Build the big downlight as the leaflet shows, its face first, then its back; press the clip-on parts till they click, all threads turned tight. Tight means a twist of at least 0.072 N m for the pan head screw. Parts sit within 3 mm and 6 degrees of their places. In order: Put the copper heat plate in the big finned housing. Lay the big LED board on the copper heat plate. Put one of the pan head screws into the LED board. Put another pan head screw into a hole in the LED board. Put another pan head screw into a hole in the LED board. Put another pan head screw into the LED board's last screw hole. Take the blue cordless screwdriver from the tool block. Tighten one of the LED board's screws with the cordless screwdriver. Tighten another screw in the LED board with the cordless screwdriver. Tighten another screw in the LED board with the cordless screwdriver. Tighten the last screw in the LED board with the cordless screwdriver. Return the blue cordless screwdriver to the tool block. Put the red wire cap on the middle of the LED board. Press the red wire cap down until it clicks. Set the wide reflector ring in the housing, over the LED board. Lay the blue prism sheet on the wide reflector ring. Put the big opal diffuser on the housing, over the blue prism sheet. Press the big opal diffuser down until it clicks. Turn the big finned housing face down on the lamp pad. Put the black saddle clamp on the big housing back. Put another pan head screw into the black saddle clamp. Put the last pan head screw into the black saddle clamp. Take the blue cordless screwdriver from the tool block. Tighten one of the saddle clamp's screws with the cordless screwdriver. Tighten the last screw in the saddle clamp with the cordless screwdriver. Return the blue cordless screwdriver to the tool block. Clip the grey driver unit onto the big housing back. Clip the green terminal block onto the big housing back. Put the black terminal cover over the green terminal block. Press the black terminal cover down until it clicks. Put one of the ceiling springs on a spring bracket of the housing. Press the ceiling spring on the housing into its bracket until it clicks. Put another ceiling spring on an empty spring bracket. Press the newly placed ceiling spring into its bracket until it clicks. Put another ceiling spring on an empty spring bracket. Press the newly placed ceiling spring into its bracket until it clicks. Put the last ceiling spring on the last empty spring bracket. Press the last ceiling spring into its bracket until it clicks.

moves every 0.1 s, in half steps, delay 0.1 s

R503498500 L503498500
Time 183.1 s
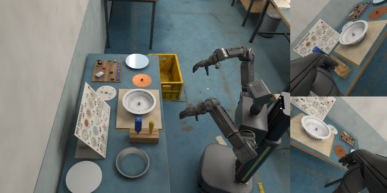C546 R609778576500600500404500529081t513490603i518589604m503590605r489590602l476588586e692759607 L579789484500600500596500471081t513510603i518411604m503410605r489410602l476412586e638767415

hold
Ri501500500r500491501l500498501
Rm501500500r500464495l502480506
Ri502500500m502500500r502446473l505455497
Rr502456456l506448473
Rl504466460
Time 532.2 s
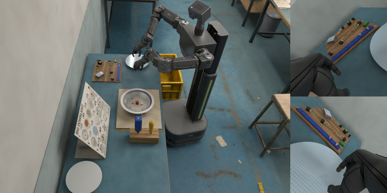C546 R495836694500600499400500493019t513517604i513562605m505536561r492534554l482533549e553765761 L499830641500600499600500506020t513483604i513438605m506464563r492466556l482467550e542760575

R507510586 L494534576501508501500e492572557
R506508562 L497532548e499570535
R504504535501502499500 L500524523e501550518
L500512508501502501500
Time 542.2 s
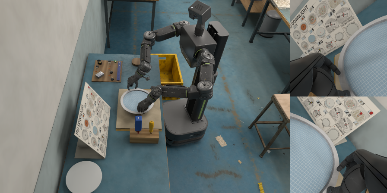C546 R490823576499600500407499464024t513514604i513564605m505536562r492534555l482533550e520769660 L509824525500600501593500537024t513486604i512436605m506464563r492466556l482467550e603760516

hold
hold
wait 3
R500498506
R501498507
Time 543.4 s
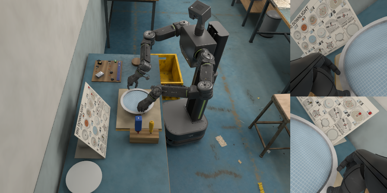C546 R490822577499600500407499464024t513514604i513564605m505536562r492534555l482533550e519769661 L509823525500600501593500536024t513486604i512436605m506464563r492466556l482467550e602760516

R453442561517512506500m500500499r500500499l500500499e489456517 L439474535500518500500i500501500r500500499
R444432574521516507500m500501500r499500500l501500500e493430518 L415476548497522500500m499500500r499500500
R448434569521514507500i500499500m500500499r500500499e497426511 L395482560499526501500i500501500r500500499e398488534
R461446554517512506500t500501500m500500501r500500501l500500501e501438507 L388486564499528501500t500499500r500500501
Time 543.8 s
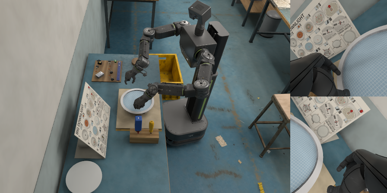C546 R482813586496599510404499470022t513516604i513563605m505537562r491534555l482533550e517759665 L499820531500600500596499527022t513485604i513437605m505464562r491466555l482467550e590758520

R479466533m500499500r501500500l499500500e503460497 L393488562499528501500r501500500
R490484516506504500500m500500499l500500499 L404490557499526501500i500501500m500500499r500500499
Ri500499500m500501500l501500500 L424492545499520501500l500500499
Rm500501500r499500500l501500500 L445494533500514503500i500501500m501500500r499500500l501500500
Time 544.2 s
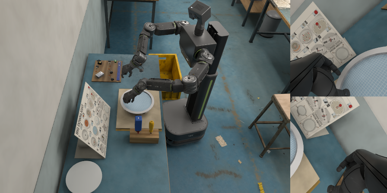C546 R477808592495599516403500474020t513516604i513563605m505536562r492534555l482533550e518754665 L481818540501600500599499511021t513484604i513438605m505464562r492466555l482467550e575757528

Rr499500499 L469496520
Rm500500499l500500499 Lm500499500r500499500
Lm500500499r500500499l500500499
R503498503 Lt500499500
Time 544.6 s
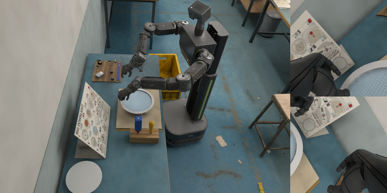C546 R477808592496599516403500475020t513516604i513562605m505537561r491534554l482533549e518754665 L475818543500600500600500507020t513484604i513438605m505463561r492466555l482467550e571758530

hold
hold
Li500501500m500500501r500500501l500500501 B501501500
B504505501
Li500499500 B507511502
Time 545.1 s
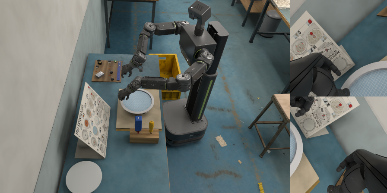C546 R477808591496599516403500474020t513516604i513562605m505537561r491534554l482533549e517754664 L475817543500600500600500507019t513483604i513439605m506464561r491466555l482467549e571758529

Li500499500m500500501r500500501 B511517503
B516522503
L501500499 B520527504
B522533505
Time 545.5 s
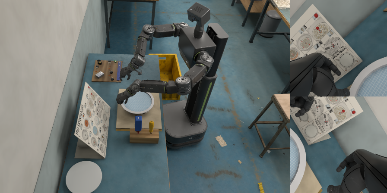C546 R474808579495599516404500474020t513516604i513562605m505537561r491534554l482533549e514754652 L472818531500600500600500508019t513483604i513438605m506464562r492466555l482467550e568758518

B525538506
B529542507
B532545507
B534549508
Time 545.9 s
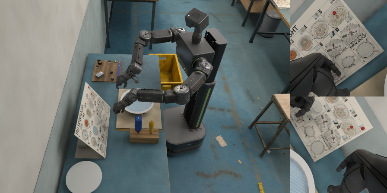C546 R469808556495599516404500472020t513516604i513562605m505537561r491534554l482533549e507754630 L468817507500600500600500510019t513483604i513438605m506464562r492466555l482467550e564758497

B536552508
B538555509
B540557509
B541559509
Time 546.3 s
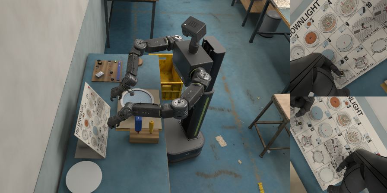C546 R462808525495599516405500469020t513516604i513562605m505537561r491534554l482533549e498754600 L462818476500600500599500512019t513483604i513438605m506464562r492466555l482467550e558758468

B541560509
B541560509
B541560510
B541559510
